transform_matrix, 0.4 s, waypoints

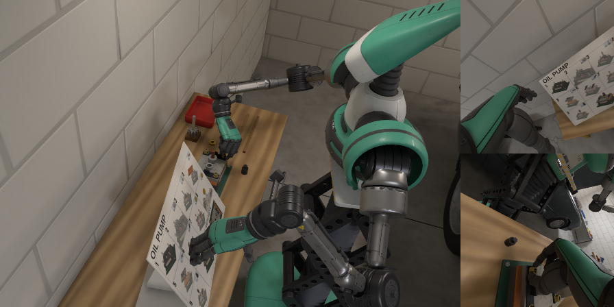R 403 -133 87, 20 24 -95, -76 65 0, 5, tips 18 32 124, 16 60 125, 6 44 70, -9 40 62, -21 39 56. L 372 465 343, 0 0 -100, -100 0 0, 96, tips 15 12 123, 21 -106 124, 4 -106 125, -13 -107 122, -28 -104 102. Base. Camera 390 1023 1132, 0 -74 -67, -99 -9 11
right matrix: -0.617 -0.762 0.199 0.403 -0.723 0.648 0.239 -0.133 -0.311 0.004 -0.951 0.087; gripper: 0.005; thumb: 0.018 0.032 0.124; index: 0.016 0.060 0.125; middle: 0.006 0.044 0.070; ring: -0.009 0.040 0.062; little: -0.021 0.039 0.056
left matrix: -0.001 -1.000 0.002 0.372 -1.000 0.001 0.001 0.465 -0.001 -0.002 -1.000 0.343; gripper: 0.096; thumb: 0.015 0.012 0.123; index: 0.021 -0.106 0.124; middle: 0.004 -0.106 0.125; ring: -0.013 -0.107 0.122; little: -0.028 -0.104 0.102
base: 0.000 0.000 0.000

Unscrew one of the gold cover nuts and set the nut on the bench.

right matrix: -0.942 -0.138 0.305 0.405 -0.131 0.990 0.043 -0.133 -0.308 0.000 -0.951 0.083; gripper: 0.008; thumb: 0.014 0.029 0.124
left matrix: 0.000 -1.000 -0.001 0.372 -1.000 0.000 0.000 0.466 0.000 0.001 -1.000 0.342
